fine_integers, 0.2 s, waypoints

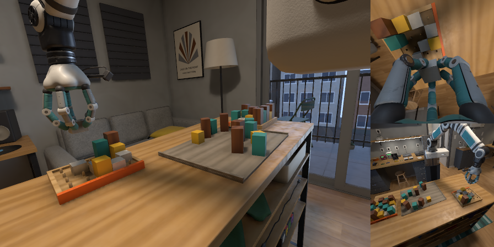R 667 262 180, -1 -2 -100, -48 88 -1, 36, tips 0 -26 146, 24 -6 146, 16 19 145, -16 22 146, -28 -9 147. Base. Camera 122 285 257, 81 -55 -22, -58 -81 -8
66747,26169,18018,7809,-30298,235,3627,0,-2635,14591,2380,-567,14560,1589,1896,14542,-1649,2176,14583,-2802,-931,14683,0,0,0

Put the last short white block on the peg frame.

67922,31444,11800,6902,-30623,209,2177,0,-1632,14150,1079,-1228,14064,300,1691,14139,-734,1083,13943,-981,-402,13798,4,0,-1
